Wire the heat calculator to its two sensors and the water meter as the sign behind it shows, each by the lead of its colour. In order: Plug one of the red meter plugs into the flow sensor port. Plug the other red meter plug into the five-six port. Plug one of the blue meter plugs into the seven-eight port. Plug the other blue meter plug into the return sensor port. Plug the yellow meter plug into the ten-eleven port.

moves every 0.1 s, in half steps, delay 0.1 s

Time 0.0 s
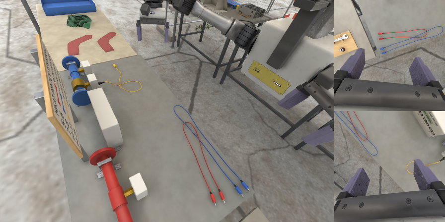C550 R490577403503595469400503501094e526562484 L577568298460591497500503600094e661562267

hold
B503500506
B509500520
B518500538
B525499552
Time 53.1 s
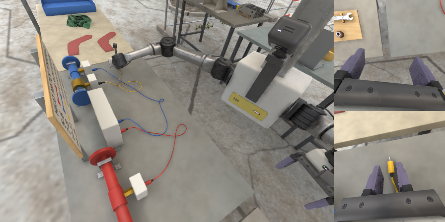C550 R417668495460559570587500549029e511629493 L593608275462591487475503597094e682603266

R490520518
R495520509
R498518506
R499510502
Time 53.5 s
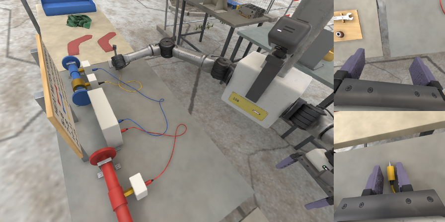C550 R415673498460559570587500550029e510630492 L593608275462591487475503597094e682603266

hold
R500500500500502500500
R500500500500502500470
hold
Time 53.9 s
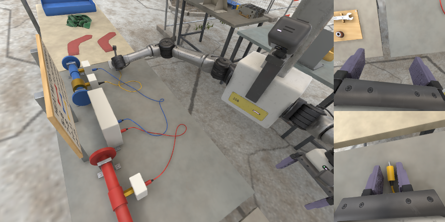C550 R415673499460559570587500549029e509630491 L593608275462591487475503597094e682603266

hold
hold
hold
hold
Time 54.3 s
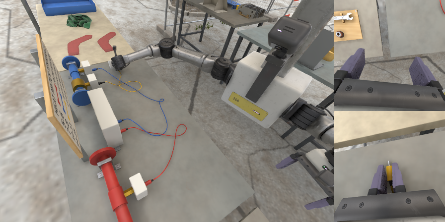C550 R415673499460559570587500549014e509630491 L593608275462591487475503597094e682603266

hold
hold
R500488500
R500474500
R504454495500496500500
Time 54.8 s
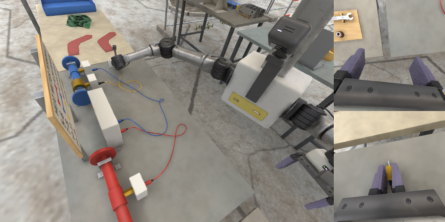C550 R415672499460559570587500549013e509630491 L593608275462591487475503597094e682603266

R508436484502492501500
R522430455500482500500
R536436429501470498500
R548454408501460498500
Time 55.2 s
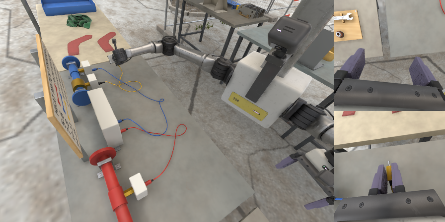C550 R418658492453559566582500558013e513628496 L593608275462591487475503597094e682603266

R555470397500456500500
R554480391500454500500
R554488389500452500500
R554496386498452499500
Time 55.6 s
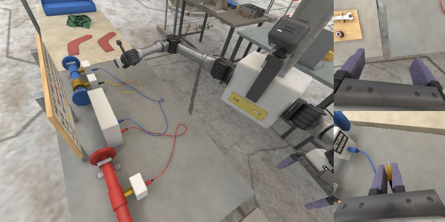C550 R430651469434558547558500581013e519628504 L593608275462591487475503597094e682603266

R552500385498452499500
R549502382498452499500
R546504379500452500500
R544508378501452498500
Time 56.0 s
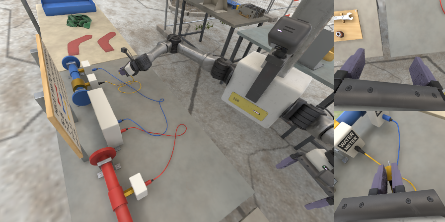C550 R441651444422558521526500597013e520628505 L593608275462591487475503597094e682603266

R541510376500452497500
R539512376498452499500
R536514376500454500500e470492462 Le500502500
R532518378500456500500e466488456
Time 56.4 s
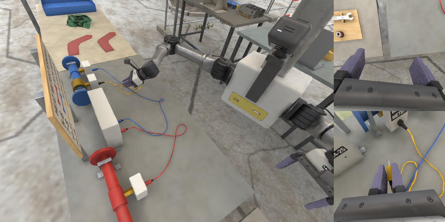C550 R450653418419559493490499600013e515628499 L593608275462591487475503597094e682603266

R528514382498458499500
R519518399498464499500
R510514417500470500500
R501514430500476500500
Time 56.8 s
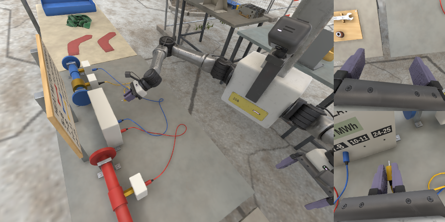C550 R455656394425559470462500593013e508626489 L593608275462591487475503597094e682603266

R493512437498480499500
R480512446500486500500
R468512457500492500500e482494459
R469510472e487492471
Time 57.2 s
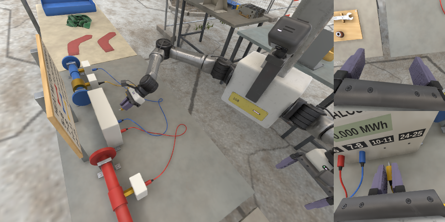C550 R452659381430559460450500587013e503626480 L593608275462591487475503597094e682603266

R477504484
R490504494
R496502499
hold
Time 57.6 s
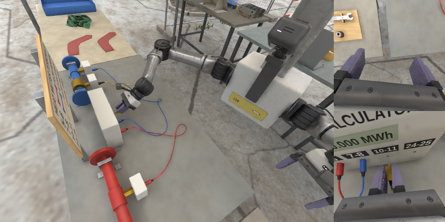C550 R448660378430559459450500586013e501625475 L593608275462591487475503597094e682603266

hold
R495500496
R489500491
R485500490
R484500492
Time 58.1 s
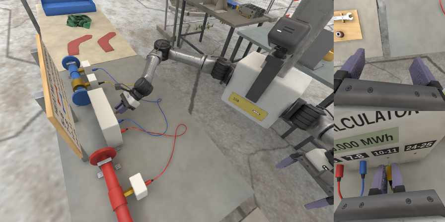C550 R447660377430559460450500586013e500625474 L593608275462591487475503597094e682603266

R484498492
R484498492
R479496491
R478496489
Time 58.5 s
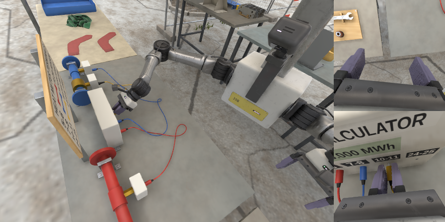C550 R444660375430559459450500586013e500625471 L593608276462592487475503597094e682603266

R473494488
R469492487
R473492488
R476492491
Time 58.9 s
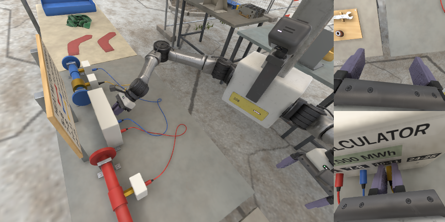C550 R443660374431560460450500586013e499625470 L594609276462592487475503597094e682603266

R488496495
R499500502
R502500501
R502500501
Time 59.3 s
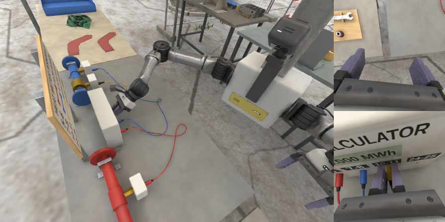C550 R443660374431560460450500586013e499625470 L593608275462591487475503597094e682603266

hold
hold
R502500501500500500510
R502500501500500500507
hold
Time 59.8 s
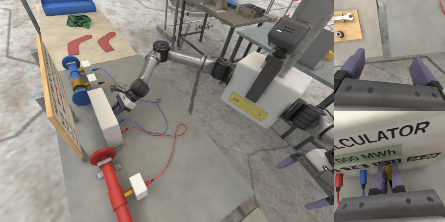C550 R443660374430559460450500586013e499625471 L593608275462591487475503597094e682603266

hold
hold
hold
R500498500500500500509
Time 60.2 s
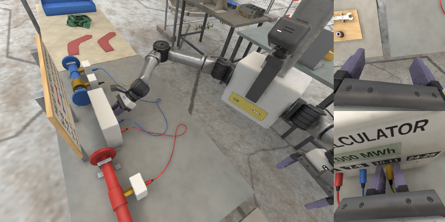C550 R443660374430559460450500586020e499625471 L593608275462591487475503597094e682603266

R506492502
R514486509
R527472515
R537456521500500500540
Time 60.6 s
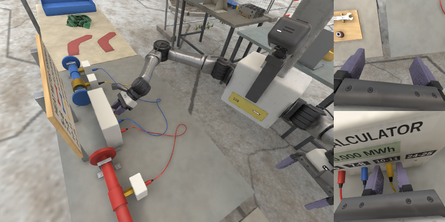C550 R445658376430559460450500587029e500625472 L593608275462591487475503597094e682603266

R551442529500500500540e518480541
R563432537500500500540
R569430539500500500540
R569434539500500500538
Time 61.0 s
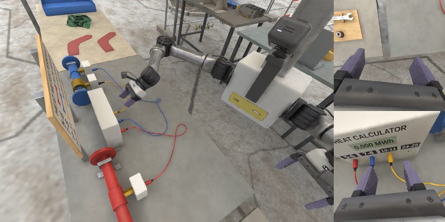C550 R457645383430559460450500587060e503622480 L593608275462591487475503597094e682603266

R560444534
R548454530
R533468520
R519482511
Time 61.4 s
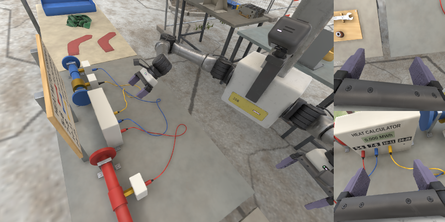C550 R470633390430559459450500586094e508621488 L593608275462591487475503597094e682603266

R507492504
hold
hold
hold
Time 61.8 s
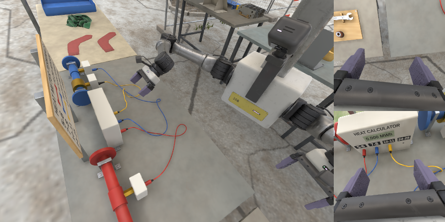C550 R471631391430559459450500586094e508621489 L593608275462591487475503597094e682603266

hold
hold
hold
hold
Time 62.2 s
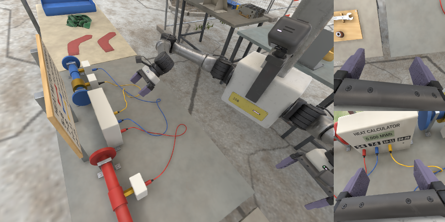C550 R471632391430559459450500586094e508621489 L593608275462591487475503597094e682603266

hold
hold
hold
hold
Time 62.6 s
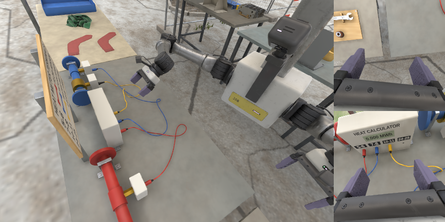C550 R471632391430559459450500586094e508621489 L593608275462591487475503597094e682603266

done
